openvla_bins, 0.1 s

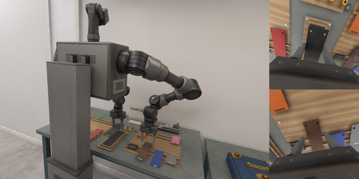R 87 350 957, -7 98 21, 93 14 -35, 69. L -129 276 1064, -7 98 21, 92 14 -36, 57. Base. Camera 1437, 7 -98 -21

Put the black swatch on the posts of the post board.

127 133 128 128 128 128 160 128 133 129 128 128 128 109 128 128 128
